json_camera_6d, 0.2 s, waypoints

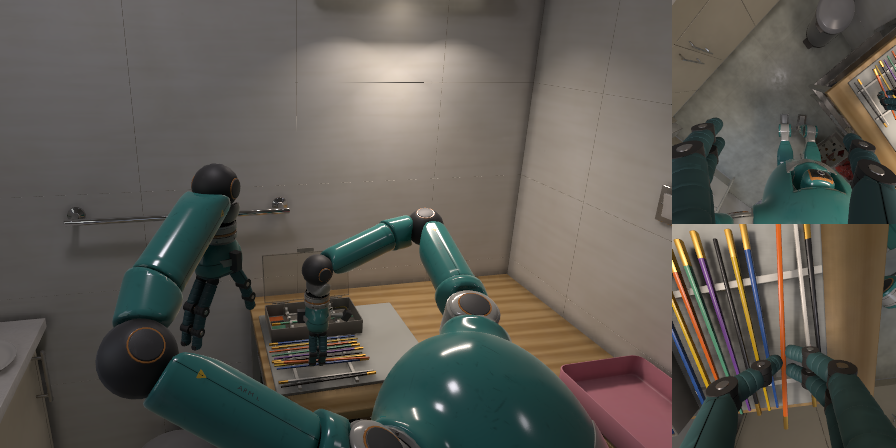R -49 326 1325, -3 94 34, 14 34 -93, 2, tips 0 -10 145, 12 9 147, -12 8 147. L -193 162 927, -3 94 33, 50 -28 82, 126, tips 0 75 145, 12 -74 147, -12 -74 147. Base. Camera 806, 2 -94 -33
{"right": {"position": [-0.049, 0.326, 1.325], "rotation": [0.989, -0.022, 0.143, 0.142, 0.337, -0.931], "gripper": 0.002, "thumb": [0.000, -0.010, 0.145], "index": [0.012, 0.009, 0.147], "middle": [-0.012, 0.008, 0.147]}, "left": {"position": [-0.193, 0.162, 0.927], "rotation": [-0.866, -0.188, 0.464, 0.500, -0.277, 0.821], "gripper": 0.126, "thumb": [0.000, 0.075, 0.145], "index": [0.012, -0.074, 0.147], "middle": [-0.012, -0.074, 0.147]}, "base": [0.000, 0.000, 0.000]}

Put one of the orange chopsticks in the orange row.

{"right": {"position": [-0.053, 0.287, 1.348], "rotation": [0.987, -0.025, 0.156, 0.153, 0.395, -0.906], "gripper": 0.000, "thumb": [0.000, -0.004, 0.143], "index": [0.012, 0.004, 0.145], "middle": [-0.012, 0.003, 0.145]}, "left": {"position": [-0.193, 0.163, 0.928], "rotation": [-0.866, -0.188, 0.464, 0.500, -0.277, 0.821], "gripper": 0.126, "thumb": [0.000, 0.075, 0.145], "index": [0.012, -0.074, 0.147], "middle": [-0.012, -0.074, 0.147]}, "base": [0.000, 0.000, 0.000]}
